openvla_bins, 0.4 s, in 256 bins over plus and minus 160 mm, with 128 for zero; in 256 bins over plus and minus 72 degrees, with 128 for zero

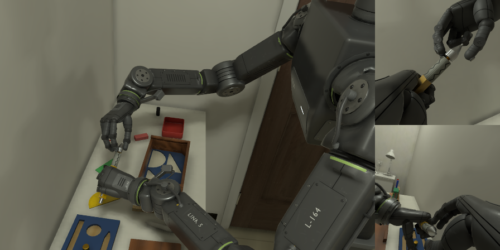R -171 55 802, 5 100 -1, -54 2 -84, 25, tips 12 21 104, 20 58 105, 5 58 105, -9 34 54, -18 32 50. L -211 137 812, -55 20 81, 75 54 38, 17, tips -11 -5 100, 17 -35 53, 4 -35 55, -8 -32 46, -18 -31 47. Base. Camera 1516, 12 -81 -57

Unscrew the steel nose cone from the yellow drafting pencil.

127 129 129 107 206 89 79 128 128 128 128 128 128 128 128 128 128 128 128 128 128 128 128 128 128 128 128 128 57 128 128 128 128 128 128 128 128 128 128 128 128 128 128 128 128 128 128
